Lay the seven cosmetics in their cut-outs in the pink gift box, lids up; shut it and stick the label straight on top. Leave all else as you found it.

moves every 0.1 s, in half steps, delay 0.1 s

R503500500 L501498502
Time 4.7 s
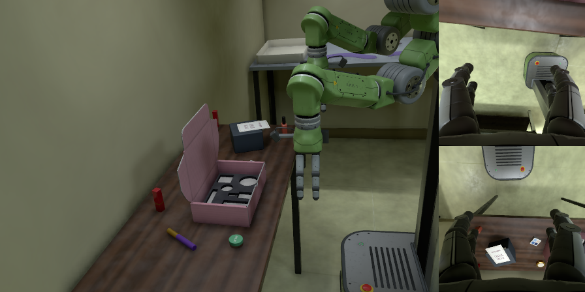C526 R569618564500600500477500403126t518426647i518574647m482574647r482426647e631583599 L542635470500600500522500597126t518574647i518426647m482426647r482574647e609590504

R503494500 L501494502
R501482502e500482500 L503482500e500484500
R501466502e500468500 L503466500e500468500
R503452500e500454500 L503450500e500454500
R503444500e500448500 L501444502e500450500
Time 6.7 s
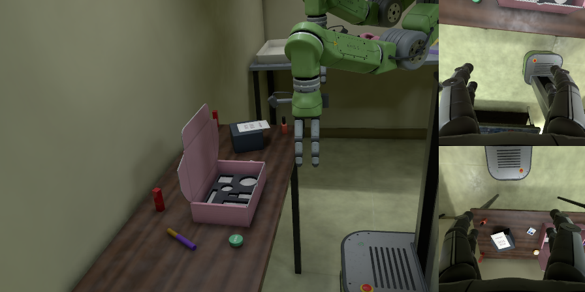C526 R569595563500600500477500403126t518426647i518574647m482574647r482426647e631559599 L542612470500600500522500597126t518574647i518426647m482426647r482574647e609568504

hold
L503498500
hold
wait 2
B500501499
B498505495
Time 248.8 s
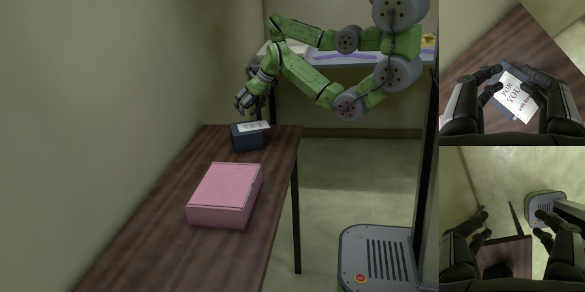C526 R557634671511599496592488462079t519452646i518547647m482547647r482453646e614587632 L512634602446581522575534556032t519524647i518476646m482476647r482524647e595617539

L544498487472510526500
L544502487472510526500
L544504487471510524500
L545508489469508525500
L545510489469508525500
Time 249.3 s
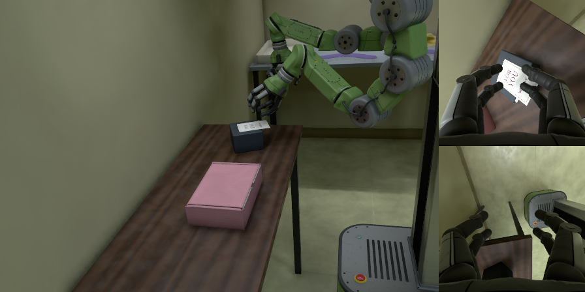C526 R558634671511599496592488462079t519452646i518547647m482547647r482453646e614587632 L522634599430571508568563537032t519524647i518476646m482476647r482524647e605621534

L544514487469508525500
L541514490469506522500
L539514491472506520500
L532512492475504517500
L526510491480504514500
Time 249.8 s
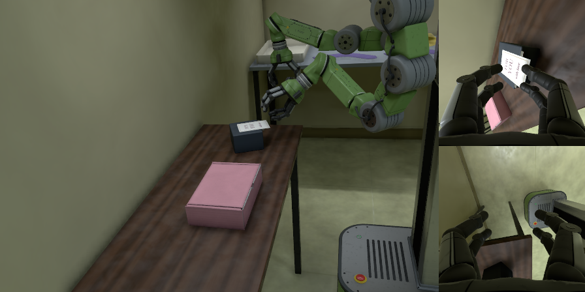C526 R558634671511599496592488462079t519452646i518547647m482547647r482453646e614587632 L533637597417556496555583514032t519524647i518476646m482476647r482524647e610623529

L518506493486502509500
L512504496491500505500
L506502498
hold
hold
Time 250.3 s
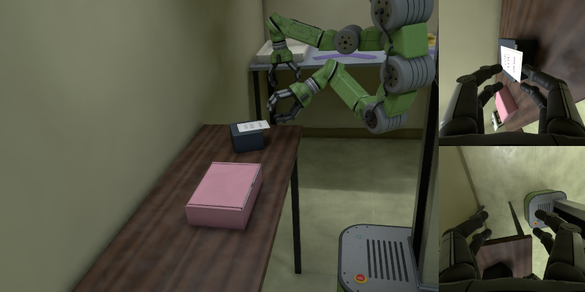C526 R557634671511599496592488462079t519452647i518547647m482547647r482453646e614587632 L536638596414550491550587505032t519524647i518476646m482476647r482524647e611623529

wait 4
L500502497
L499506498
L496514498
L493520498
L487528497
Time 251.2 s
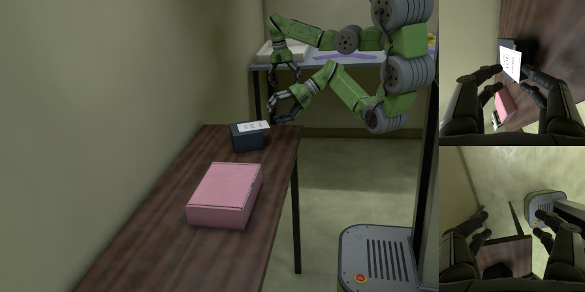C526 R558634671511599496592488462079t519452646i518547647m482547647r482453646e614587632 L535640596414550491550587505032t519524647i518476646m482476647r482524647e611624529

L485532497
L480526498
L479516496
L479508496
L483504495
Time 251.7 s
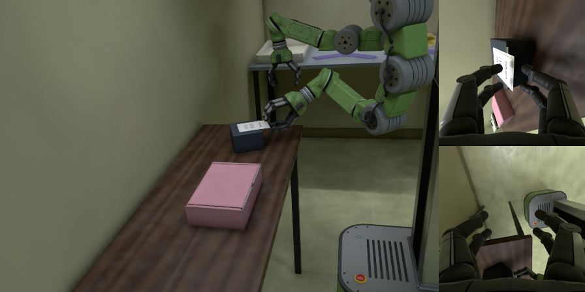C526 R557634671511599496592488462079t519452646i518547647m482547647r482453646e614587632 L530646595414550491550586505032t519524647i518476646m482476647r482524647e610624529

L490500498
L495498497
hold
hold
L502500499498500501500
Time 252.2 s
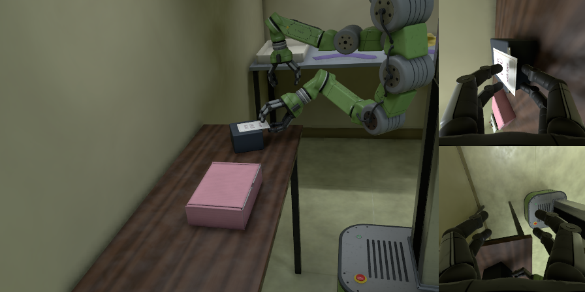C526 R558634671511599496592488462079t519452646i518547647m482547647r482453646e614587632 L528647595414550491550586505032t519524647i518476646m482476647r482524647e610624529

hold
hold
Lt500497500i500502500m500503500r500497500
Lt500494500i500505500m500505500r500495500
Lm500505500
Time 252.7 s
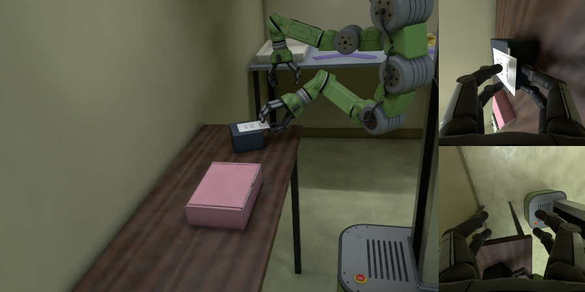C526 R557634671511599496592488462079t519452646i518547647m482547647r482453646e614587632 L528647595414550491550587505027t519521647i518478646m482478647r482522647e610624529

Lt500494500i500505500m500505500r500495500
Lt500495500i500505500m500505500r500495500
Lt500495500i500505500m500505500r500495500
Lt500495500i500505500m500505500r500495500
Lt500495500i500505500m500505500r500495500
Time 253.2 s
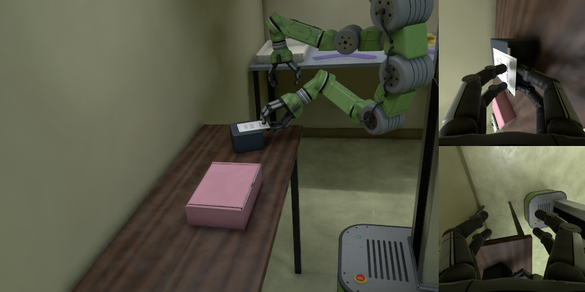C526 R557634671511599496592488462079t519452647i518547647m482547647r482453646e614587632 L528647595414550491550587505012t519513647i518485647m482486647r482515647e610624529

Lt500495500i500505500m500505500r500495500
Lt500495500i500505500m500505500r500495500
Lt500495500i500505500m500505500r500495500
Lt500496500i500505500m500505500r500495500
Lt500499499i500501499m500502499r500499499
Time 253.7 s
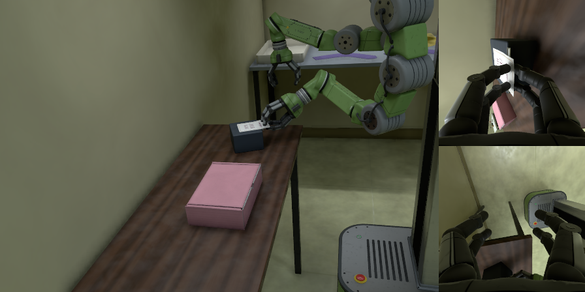C526 R558634671511599496592488462079t519452647i518547647m482547647r482453646e614587632 L528647595414550491550587505000t519507647i518490647m482491647r482508647e610624529

Lt500495497i500507497m500507497r500494497
Lt500491495i500512494m500512494r500489494
Lt500489495i500515493m500515493r500486494
Lm500515493r500488494
Lr500489495
